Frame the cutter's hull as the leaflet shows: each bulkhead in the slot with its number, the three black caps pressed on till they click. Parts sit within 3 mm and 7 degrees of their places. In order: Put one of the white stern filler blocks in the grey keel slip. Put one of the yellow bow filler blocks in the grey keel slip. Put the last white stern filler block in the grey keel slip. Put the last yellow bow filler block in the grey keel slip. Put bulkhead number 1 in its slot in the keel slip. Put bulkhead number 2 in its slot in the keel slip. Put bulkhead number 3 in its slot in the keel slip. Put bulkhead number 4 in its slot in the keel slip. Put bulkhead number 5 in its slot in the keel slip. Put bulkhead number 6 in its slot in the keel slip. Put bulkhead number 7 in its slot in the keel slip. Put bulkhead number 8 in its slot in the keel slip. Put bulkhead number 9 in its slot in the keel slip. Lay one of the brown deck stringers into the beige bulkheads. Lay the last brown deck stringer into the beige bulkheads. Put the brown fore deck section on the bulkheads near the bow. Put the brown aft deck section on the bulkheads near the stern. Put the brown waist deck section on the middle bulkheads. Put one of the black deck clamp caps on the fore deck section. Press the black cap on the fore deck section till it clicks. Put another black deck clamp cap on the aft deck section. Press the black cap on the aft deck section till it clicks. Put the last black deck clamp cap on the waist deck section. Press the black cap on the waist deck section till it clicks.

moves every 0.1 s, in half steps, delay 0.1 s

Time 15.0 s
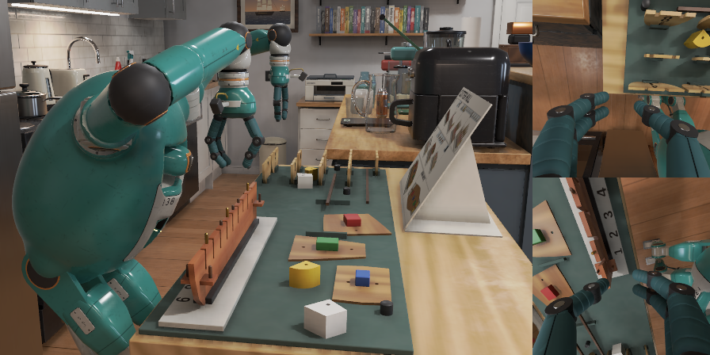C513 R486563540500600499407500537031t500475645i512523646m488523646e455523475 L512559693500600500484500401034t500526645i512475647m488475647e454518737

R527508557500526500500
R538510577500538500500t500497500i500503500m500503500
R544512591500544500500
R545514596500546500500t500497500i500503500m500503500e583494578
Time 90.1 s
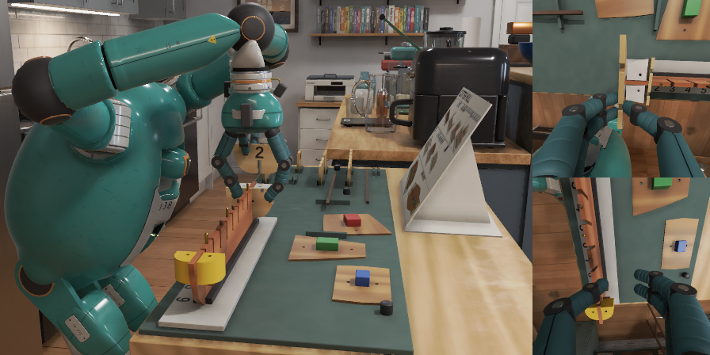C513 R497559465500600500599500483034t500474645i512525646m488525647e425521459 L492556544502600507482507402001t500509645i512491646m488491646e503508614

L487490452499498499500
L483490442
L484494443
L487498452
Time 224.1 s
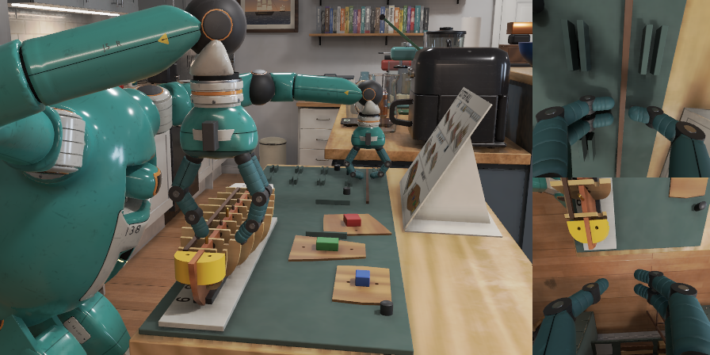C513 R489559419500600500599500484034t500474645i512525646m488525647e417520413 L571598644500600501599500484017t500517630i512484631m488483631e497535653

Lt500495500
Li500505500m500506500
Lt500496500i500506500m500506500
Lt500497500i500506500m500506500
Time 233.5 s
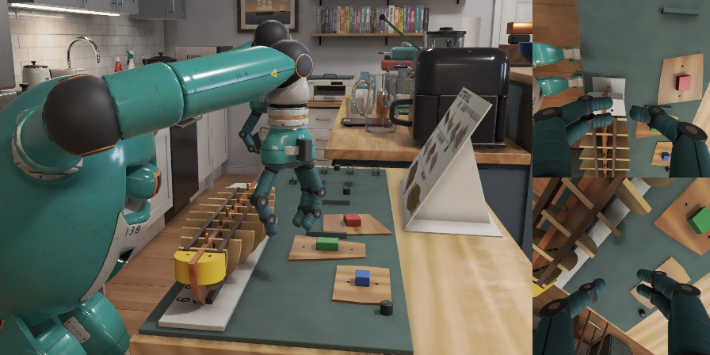C513 R511573465499600499576501565043t500469645i512530646m488529646e452525422 L506562550500600496599499484020t500519630i512481631m488482631e503511627

R542526593501450499500t500498500i500502500m500502500 L522496604t500503500i500498500m500497500
R544526591500452500500 L521498605503500500500
R542528593500452500500t500498500i500502500m500502500 L524498605t500502500i500497500m500497500
R542526590500452500500 L524496605503500500500t500502500m500498500e446506571
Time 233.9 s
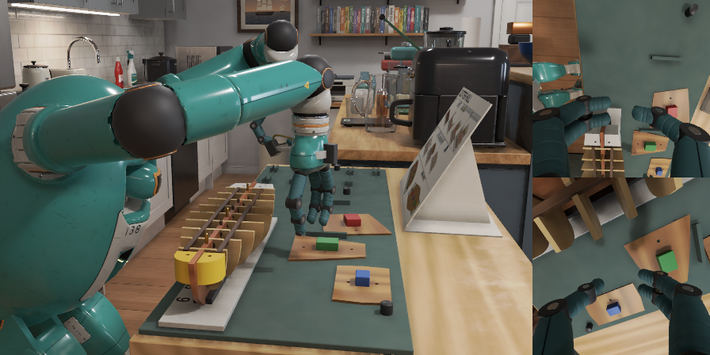C513 R521579486499600500547501588047t500467645i512531646m488531646e469529434 L511561573500600497599499484026t500522630i512480631m488479631e494514647

R537526581500456500500 L522496604t500503500i500497500m500498500
R526526556500470500500 L522496604t500502500
R515526530501484499500 L522496604503500500500t500502500i500498500m500498500
R507516513501494499500 L522494601
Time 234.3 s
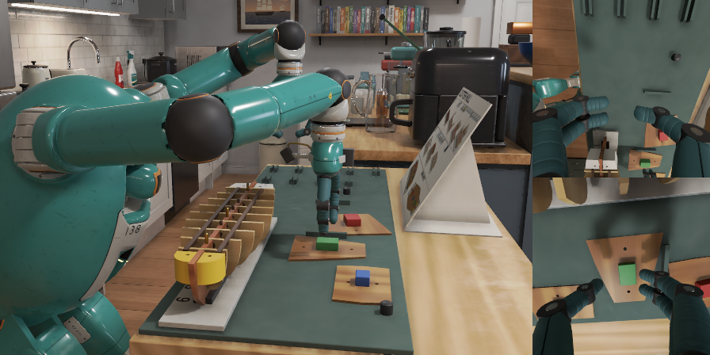C513 R529584502498600499517501598049t500466645i512532646m488532646e481533447 L517560597500600498599500484031t500525630i512477631m488477631e482516663

L522496595t500502500i500498500m500498500
L516498574
L509498547503500500500
L505498523
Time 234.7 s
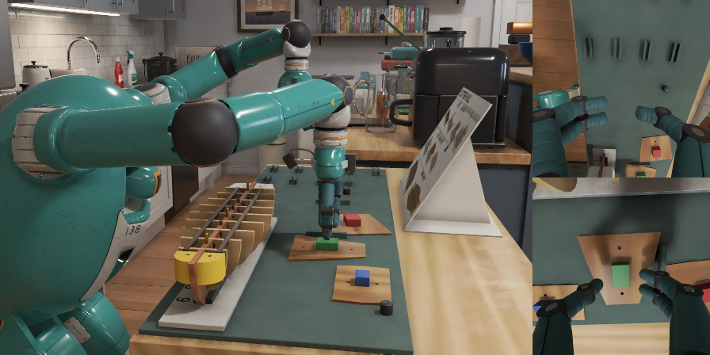C513 R529587504499600500515501599049t500466645i512533646m488532646e482534449 L521559617500600499599500484034t500526629i512475631m488475631e472519671

hold
hold
hold
R499508499
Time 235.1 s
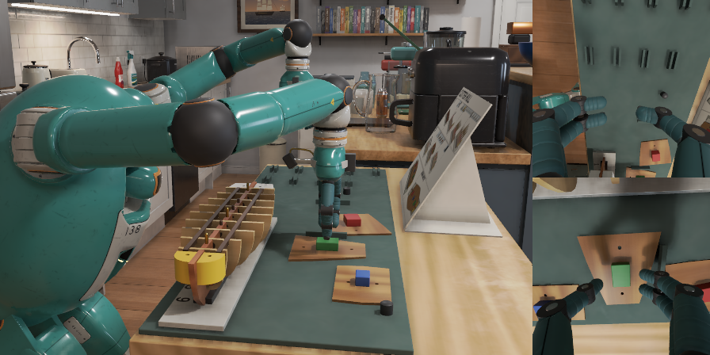C513 R529587504499600500515500599049t500466645i512533646m488532646e482534449 L522559620500600500599500484035t500527629i512474631m488475631e471519672

R499516499t500503500i500496500m500496500
R499524499i500497500m500497500
R500526500t500512498i500491499m500491499
R500524500t500504500i500496500m500496500
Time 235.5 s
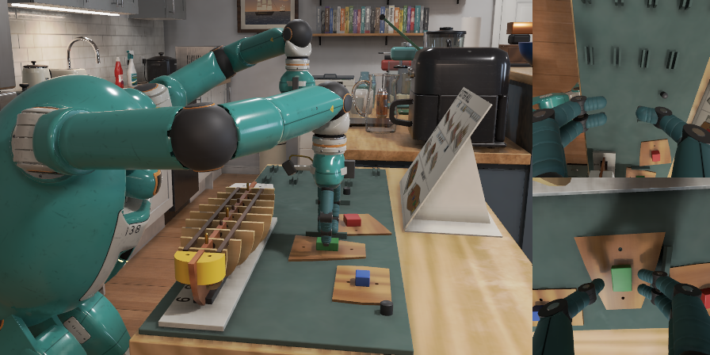C513 R529590504499600500515501599044t500468645i512530646m488530646e481536448 L522559619500600500599500484035t500527629i512474631m488475631e471519672

R500516500t500504500i500496500m500496500
Rt500512497i500489498m500490498
Rt500503501i500496501m500496501
Rt500503501i500496501m500497501
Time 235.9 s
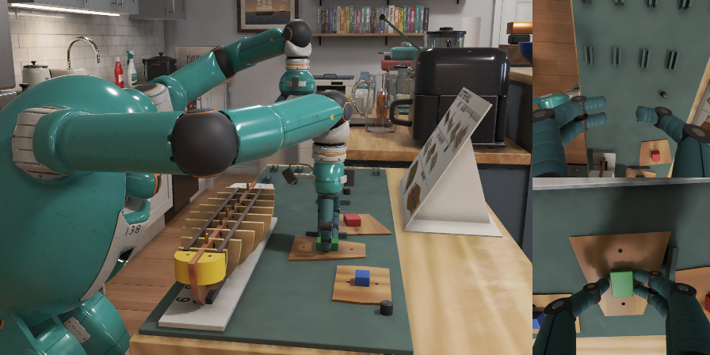C513 R529593504499600500515500599027t500478644i512522646m488522645e481537448 L522559619500600500599500484035t500527629i512474631m488475631e471519672

Rt500503500i500497500m500497500
Rt500516494i500487496m500488496
Rt500525488i500480492m500481492
Rt500521490i500483493m500484494
R500498500t500521492i500483494m500483495
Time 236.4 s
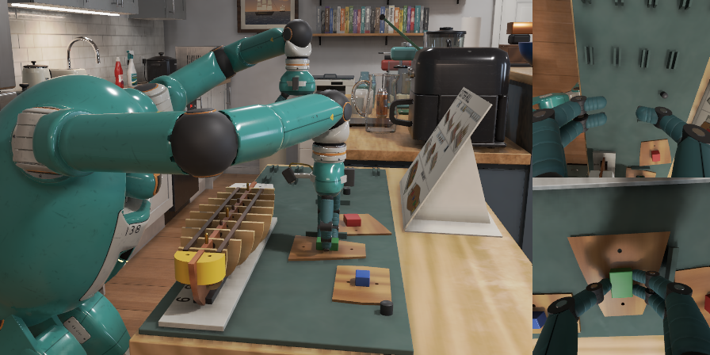C513 R529593504499600500515500599024t500480644i512521646m488521646e481537448 L522559619500600500599500484035t500527629i512474631m488475631e471519672

R500486500t500520492m500484495
R500466500e499478501
R497438497499502499500t500519493e497462503
R492418494499506501500t500518493i500484495m500485495e493454501
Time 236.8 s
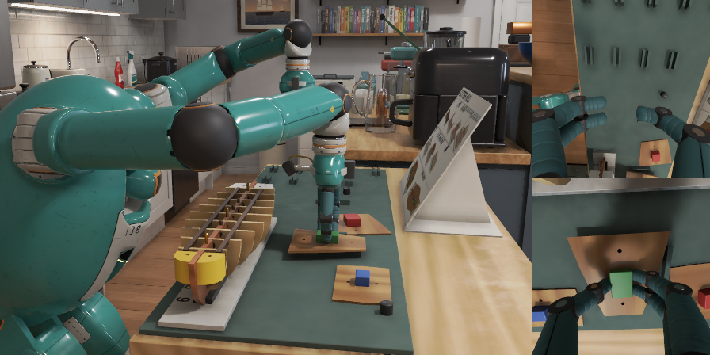C513 R529588504499600500515501599024t500480644i512521646m488521646e481535448 L522559619500600500599500484035t500527629i512474631m488475631e471519672

R483406488500514500500i500485495m500486495 L500500500
R478410480500522500500t500517493i500486495
R467428468500532500500t500517494m500487496
R458452462500540500500t500516494
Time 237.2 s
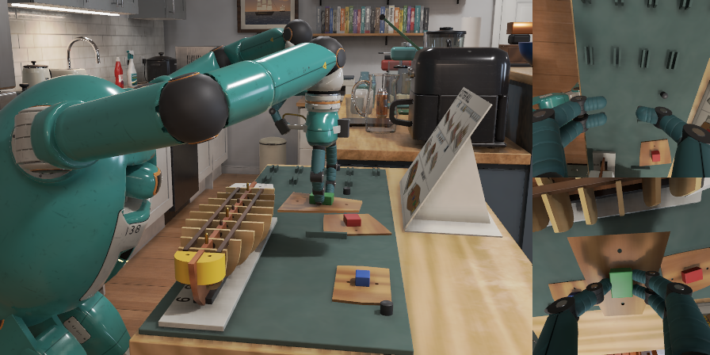C513 R525569500499600499528501596024t500479644i512521646m488521646e479526446 L522559620500600500599500484035t500527629i512474631m488475631e471519672

R465476470499532501500i500487496
R478490480500522503500
R476494478501524501500m500488496
R465492467500534500500
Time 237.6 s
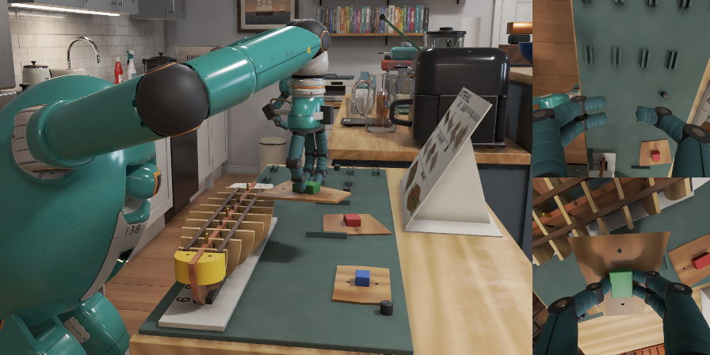C513 R518564494499600499549501587024t500479644i512521646m488521646e473522440 L522559619500600500599500484035t500527629i512474631m488475631e471519672

R447492451500550500500
R433492439500564500500e430484442
R428494434499570501500e420486441
R428494434499572501500e415486446
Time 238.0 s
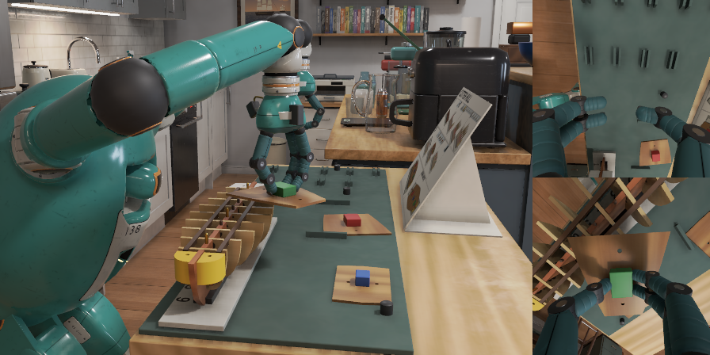C513 R506562483499600499579501561024t500479644i512521646m488521646e461520430 L522559619500600500599500484035t500527629i512474631m488475631e471519672

R426496432501574501500t500515495
R426498432501572501500
R429502435499568501500
R437504444499560501500
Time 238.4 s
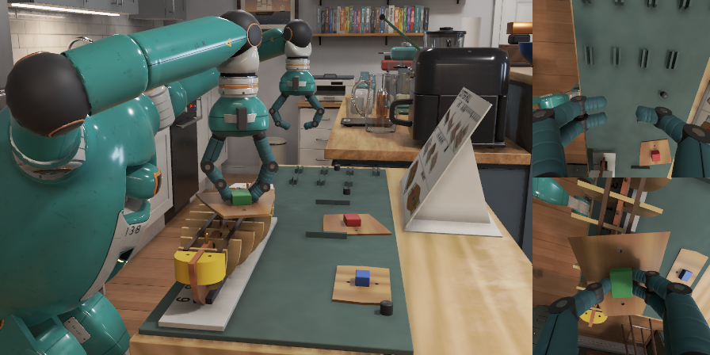C513 R489562469499600499599501511024t500479645i512521646m488521646e441518419 L522559619500600500599500484035t500527629i512474631m488475631e471519672

R460512464500540500500
R482520481500522500500i500488497m500489497
R496516493t500514495
hold
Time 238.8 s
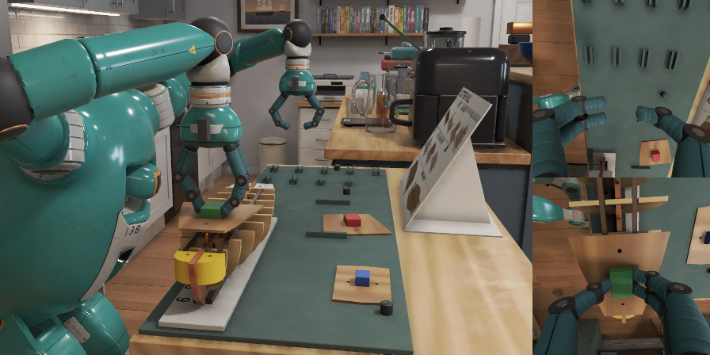C513 R482564462499600499599501484024t500479645i512521647m488521646e427519414 L522559619500600500599500484035t500527629i512474631m488475631e471519672

R500500500t500513495i500489496m500489497
Rt500512496m500490497
Ri500490496m500491497
R500502500t500511496
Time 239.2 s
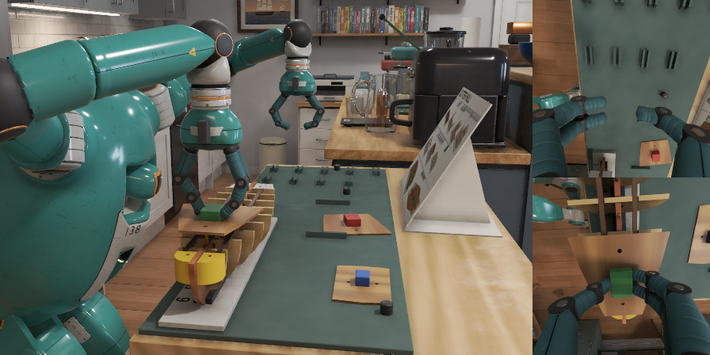C513 R482565462499600499599501484025t500479645i512521647m488521646e427519414 L522559619500600500599500484035t500527629i512474631m488475631e471519672

R500506503501500499500i500491497
R500506503t500512496i500490497
R500506500t500513495m500490497
R500506500i500489497
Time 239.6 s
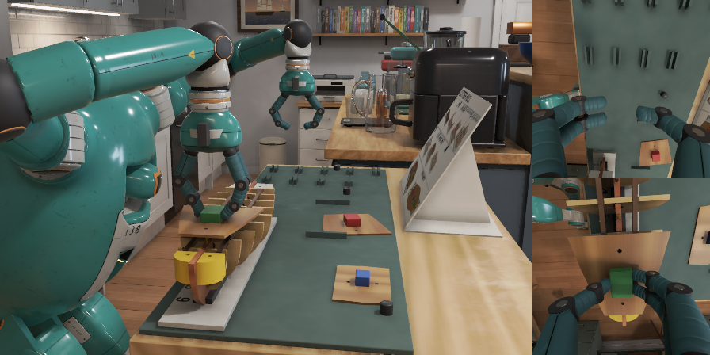C513 R482566462499600500599501484025t500479645i512521646m488521646e426519414 L522559619500600500599500484035t500527629i512474631m488475631e471519672

R500508500
R500508500
R500508500
R500508500
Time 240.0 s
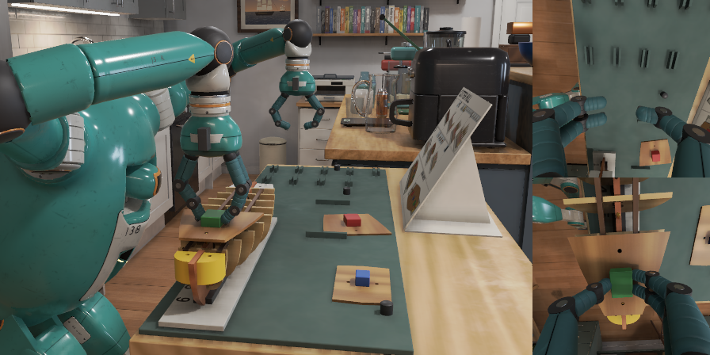C513 R482567462499600500599501484025t500479645i512521647m488521646e426520414 L522559619500600500599500484035t500527629i512474631m488475631e471519672

R500508500
R500508500
R500508500
R500508500
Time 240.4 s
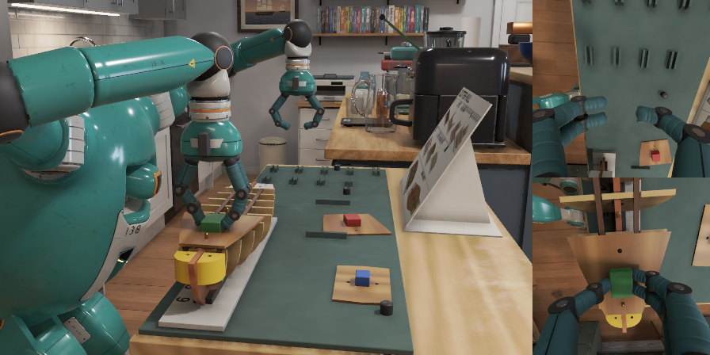C513 R482569462499600500599501484025t500479645i512521647m488521646e426520414 L522559619500600500599500484035t500527629i512474631m488475631e471519672

R500506500
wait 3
Rt500507498i500495499m500495499
Rt500499500i500499500m500499500
Rt500498500i500501500m500501500
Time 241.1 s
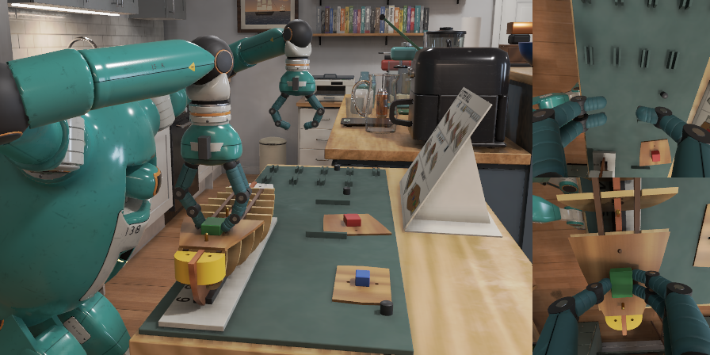C513 R482570462499600500599501484025t500479645i512521647m488521646e426520414 L522559619500600500599500484035t500527629i512474631m488475631e471519672

Rt500497500i500503500m500503500
Rt500497500i500504500m500504500
Rt500493500i500508500m500507500
Ri500506500
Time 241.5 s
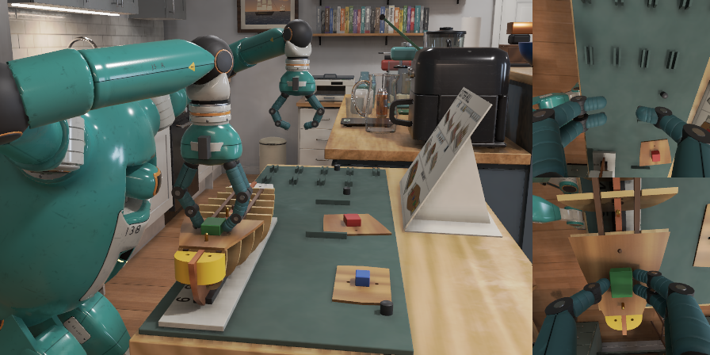C513 R482570462499600500599501484032t500475645i512524647m488524647e426520414 L522559619500600500599500484035t500527629i512474631m488475631e471519672

hold
hold
Rm500501500
R500492500
R499478499
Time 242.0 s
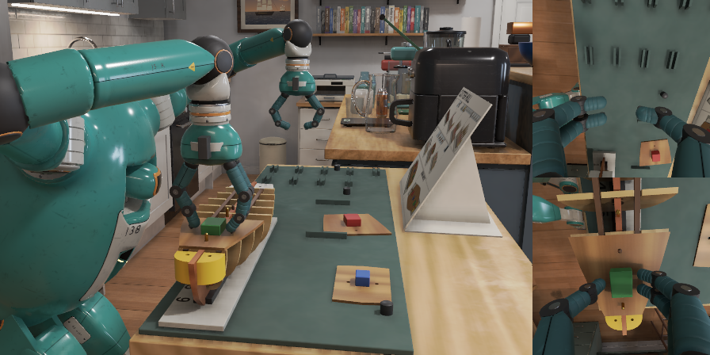C513 R482570462499600500599501484043t500470645i512530647m488529647e426520414 L522559619500600500599500484035t500527629i512474631m488475631e471519672

R504464507
R515458519
R519466526500498500500
R519484523
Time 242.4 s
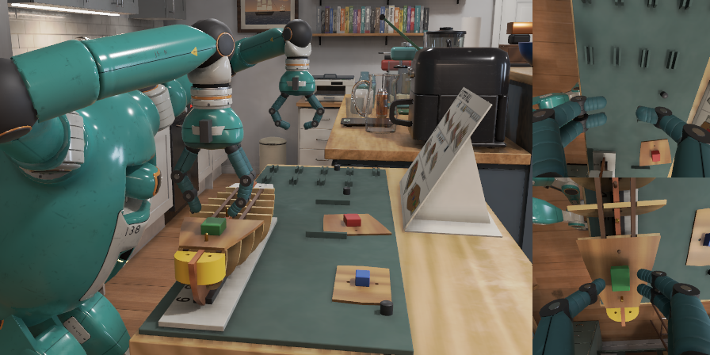C513 R483564464499600500599501484043t500470645i512530647m488530647e429519415 L522559619500600500599500484035t500527629i512474631m488475631e471519672

R522498529500498500500t500499501i500501500m500501500
R533502543500496500500e555490522
R539502549e560492525
R530502537500498500500
